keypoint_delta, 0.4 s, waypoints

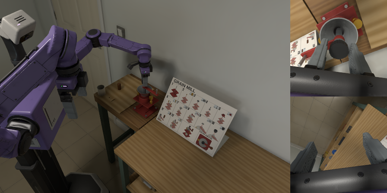R -216 484 525, 0 100 0, 7 0 100, 94. L -8 842 1106, 0 100 0, -17 0 99, 43. Base. Camera 1085, 0 66 75, 100 1 0

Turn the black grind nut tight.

R500500500 L500500500456500471544500531 B500500500
